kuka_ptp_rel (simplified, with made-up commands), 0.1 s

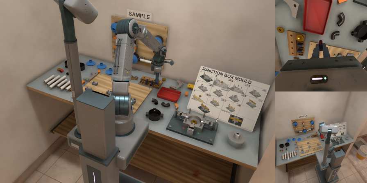R joints -24 30 -34 109 22 48 49, 534 -22 991, 0 0 -100, -94 -33 0, 11. Torso joints 557. Base. Camera -770 -468 1868, 74 33 -58, 43 -90 4

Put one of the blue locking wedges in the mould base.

PTP_REL {A1 0.25, A2 -1.03, A3 -2.39, A4 2.02, A5 0.85, A6 -0.38, A7 4.52}
GRIP(0.4)
